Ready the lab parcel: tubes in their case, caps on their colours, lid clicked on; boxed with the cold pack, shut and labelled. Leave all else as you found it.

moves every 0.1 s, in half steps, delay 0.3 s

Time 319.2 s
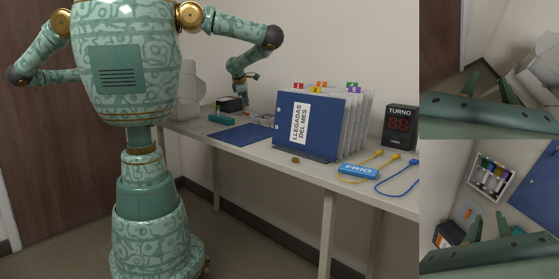C519 R540586640531588535500537407030e559506564 L363572673528558576596483477045e300532577

R394508496506438438500
R398528495505438441500
R416544494502442447500
R435550493501448454500
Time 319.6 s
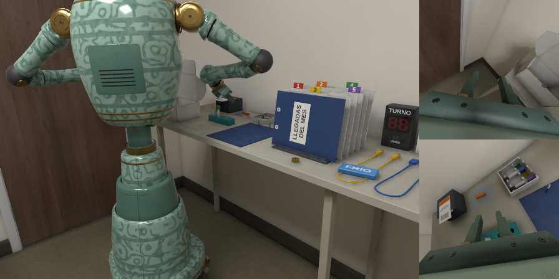C519 R520581641549565558554530421030e549528564 L363572673528558576596483477045e300532577

R461544494499462469500
R479532495499476480500
R495516498
R499508498499496498500
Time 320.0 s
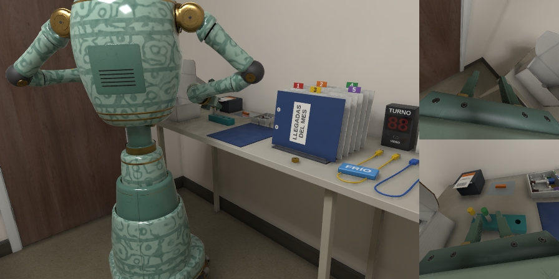C519 R503590640543546578586506450030e541539565 L363572673528558576596483477045e300532577

hold
R500500500
hold
hold
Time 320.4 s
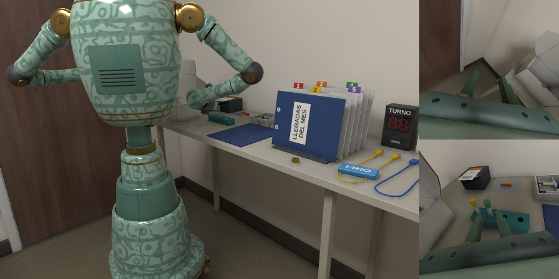C519 R501593639539544581590500456030e540539566 L363572673529558576596483477045e300532577

hold
R503504505
R506510512e500500513
R511518521499502498500e497502520
R517524527
R515524528
R512520523
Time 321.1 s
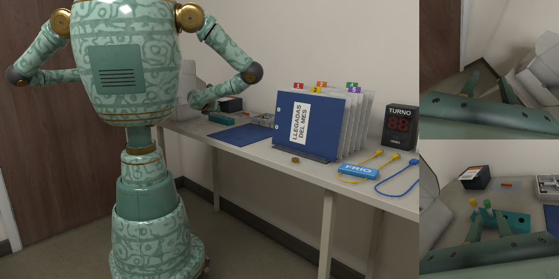C519 R502594641539544581590501456030e540539567 L363572673529558576596483477045e300532577

R509512518
R506506511500500500470
hold
hold
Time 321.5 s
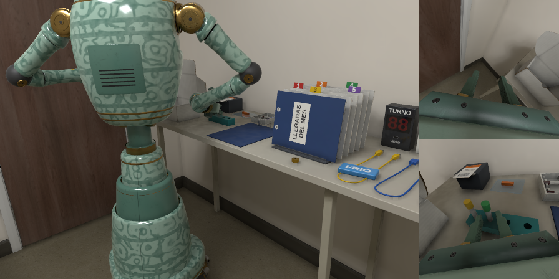C519 R505599647540544580590500455030e539540571 L363572673529558576596483477045e300532577

hold
hold
hold
R500492500
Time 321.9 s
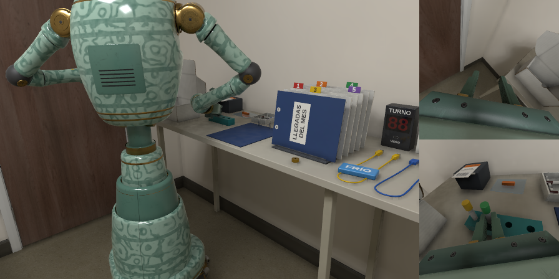C519 R505600648540544580590500456011e539540572 L363572673529558576596483477045e300532577

R500484500
R500472500
R500462500
R500460500501502502500
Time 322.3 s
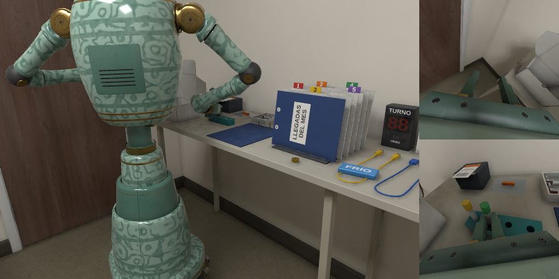C519 R505599648540544580590500456011e539540572 L363572673529558576596483477045e300532577

R504464500500506504500
R515468499498516514500
R529470499500528527500
R547470500498544539500
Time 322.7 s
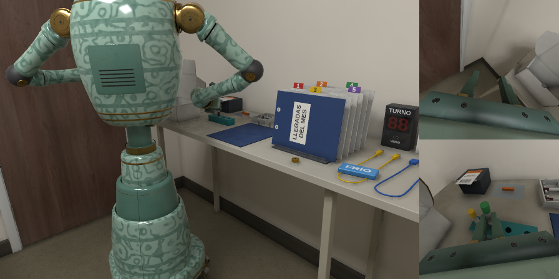C519 R506592648540544580589500455011e541538571 L363572673529558577596483477045e300532577

R565468500496556549500
R580472499496562556500e529464494
R592480499495562559500e539446498
R597490499493560560500e546430497
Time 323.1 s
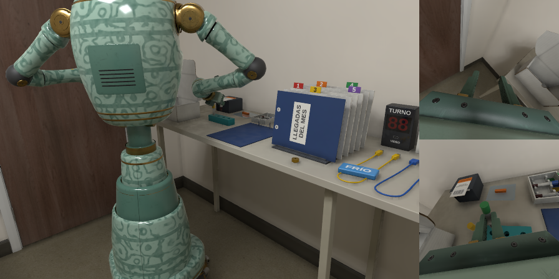C519 R512585648546553571577515438011e543535569 L363572673529558577596483477045e300532577

R598498498492556558500e546416497
R600506497495552559500e541410492
R597512499497548558500
R595520500501546558500
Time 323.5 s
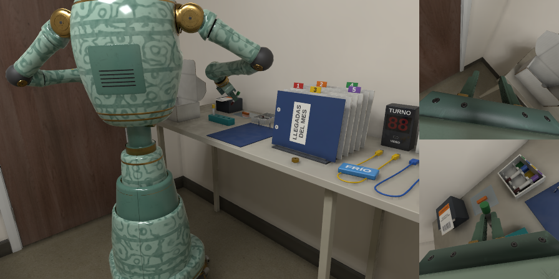C519 R531582648545576547531536412011e551524568 L363572673529558576596483477045e300532577

R591528502505544561500
R585538503509544561500
R581544503513548559500
R565550500513546554500
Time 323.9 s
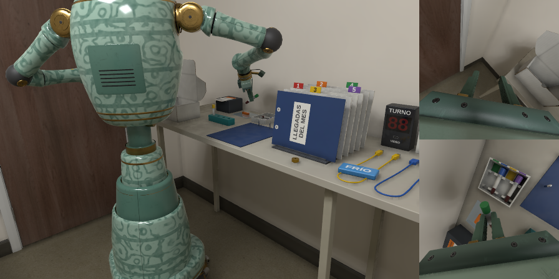C519 R552585648522592531482535408011e558508566 L363572673529558577596483477045e300532577

R552548500511540546500
R531538499509530534500
R515526499505520522500
R505514497501510511500
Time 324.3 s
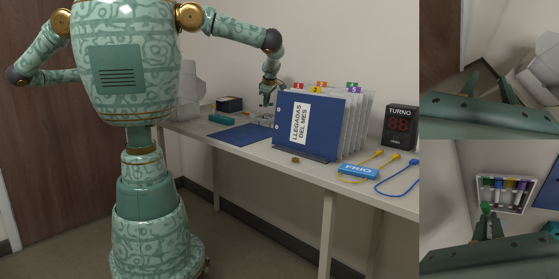C519 R568593649495594534444526421011e557511566 L363572673529558576596483477045e300532577

hold
hold
hold
hold
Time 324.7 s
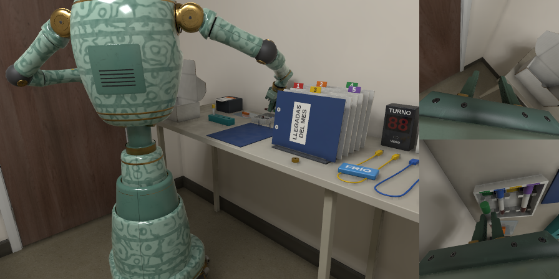C519 R574600649481589541425514436011e553520568 L363572673529558576596483477045e300532577

R497504499
R497508499
R497516499
R499522498
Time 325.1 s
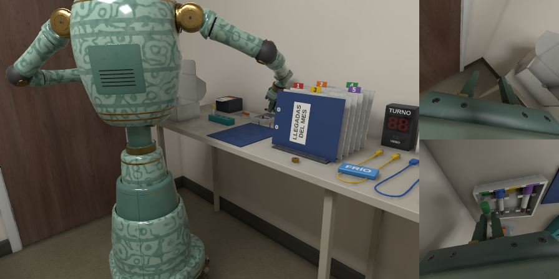C519 R574600649481589541425514436011e553520568 L363572673529558576596483477045e300532577

R499526498
R500524500
R500524500
R499528498
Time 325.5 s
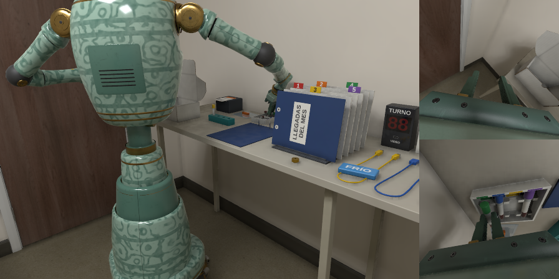C519 R573604649481589541425514436011e552522569 L363572673529558576596483477045e300532577

R498524496 L503500501
R500512500499500498510
R500510500500500500505
hold
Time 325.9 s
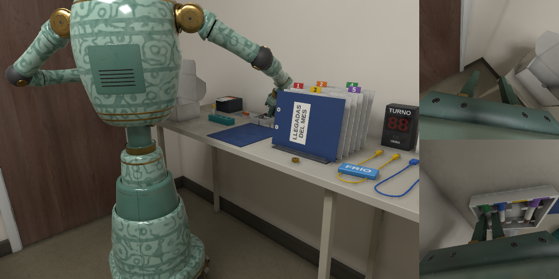C519 R573608649481589541425514436012e550526571 L363572673529558576596483477045e300532577

hold
hold
hold
R500500500
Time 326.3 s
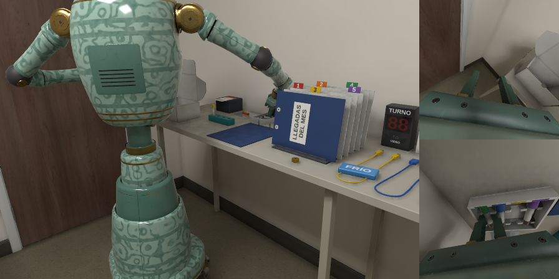C519 R573609649481589541425514436016e549526572 L363572673529558577596483477045e300532577

R498492501
R498476501502500499500
R497460499501498497500
R491448496498490488500
R479442495496482475500
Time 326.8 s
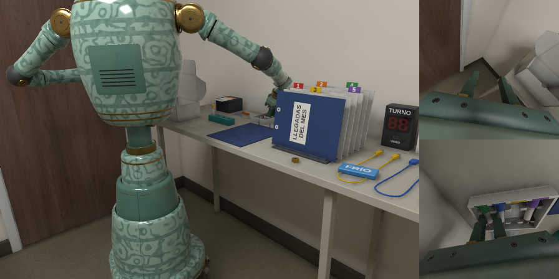C519 R573608649481589541425514436016e550526571 L363572673528558576596483477045e300532577

R460442492495470460500
R443444489493462447500
R425452485491454439500
R411458485493450434514
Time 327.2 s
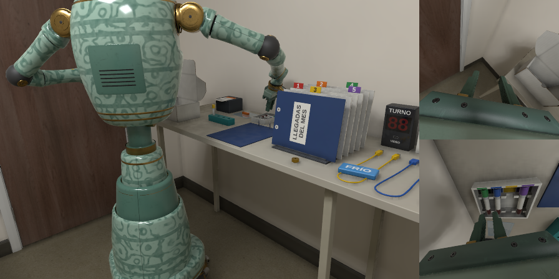C519 R570597648490592538433522429016e555516566 L363572673529558577596483477045e300532577

R405468486496450432500
R400472489500450430500
R395480494501450432500
R388486497502446434500
